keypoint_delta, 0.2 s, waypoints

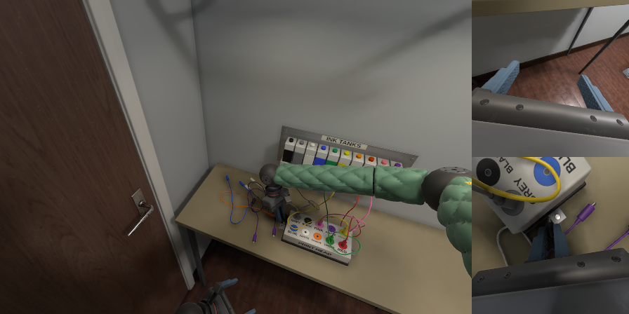R 186 800 545, 26 92 -30, -76 0 -66, 13. L 21 859 272, 74 50 45, 52 0 -85, 100. Base. Camera 1673, 0 65 76, 100 0 0

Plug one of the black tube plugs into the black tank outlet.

R494432501483500486500500505 L501500499499499502498499500 B500500500
